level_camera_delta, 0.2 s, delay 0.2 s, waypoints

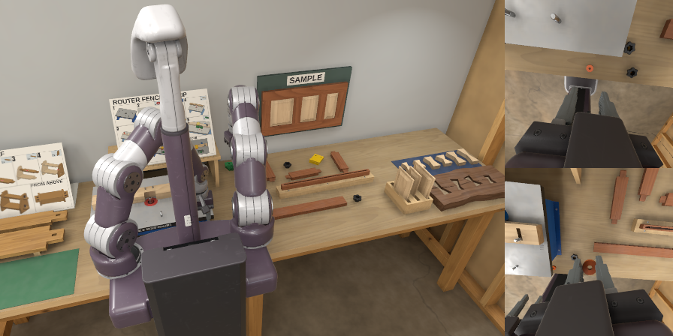R -53 869 1238, -1 100 1, 85 1 52, 26. L -178 962 963, 0 100 0, 98 0 20, 42. Base. Camera 1173, 0 60 80, 100 -1 0

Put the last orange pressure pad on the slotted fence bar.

R500501501500500500474 L502550501500500500500 B500500500
